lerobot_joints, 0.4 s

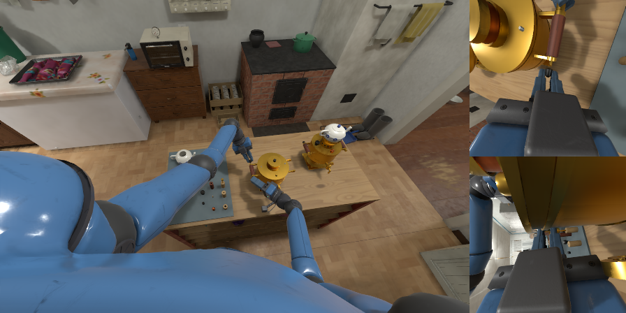R joints -8 -3 76 91 -52 -26, 498 18 165, 48 86 -17, 10 -24 -97, 12. L joints -4 42 37 31 -89 -162, 619 67 167, -17 -50 -85, -35 84 -42, 13. Torso joints 830. Base. Head 14 56. Camera 99 18 945, 55 14 -83, 25 -97 0
{"right_j1.pos": -7.7, "right_j2.pos": -2.7, "right_j3.pos": 75.6, "right_j4.pos": 91.2, "right_j5.pos": -51.8, "right_j6.pos": -26.0, "right_grip.pos": 13, "left_j1.pos": -3.8, "left_j2.pos": 42.4, "left_j3.pos": 37.2, "left_j4.pos": 30.5, "left_j5.pos": -88.6, "left_j6.pos": -161.5, "left_grip.pos": 13, "t1.pos": 830.4, "forward.pos": 0.0, "left.pos": 0.0, "turn_left.pos": 0.0, "pan.pos": 14.4, "tilt.pos": 55.6}

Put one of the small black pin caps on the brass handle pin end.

{"right_j1.pos": -7.6, "right_j2.pos": -2.8, "right_j3.pos": 75.7, "right_j4.pos": 91.5, "right_j5.pos": -51.8, "right_j6.pos": -26.2, "right_grip.pos": 0, "left_j1.pos": -4.0, "left_j2.pos": 40.1, "left_j3.pos": 41.6, "left_j4.pos": 30.5, "left_j5.pos": -90.3, "left_j6.pos": -160.3, "left_grip.pos": 0, "t1.pos": 830.5, "forward.pos": 0.2, "left.pos": -0.1, "turn_left.pos": 0.0, "pan.pos": 14.3, "tilt.pos": 55.6}
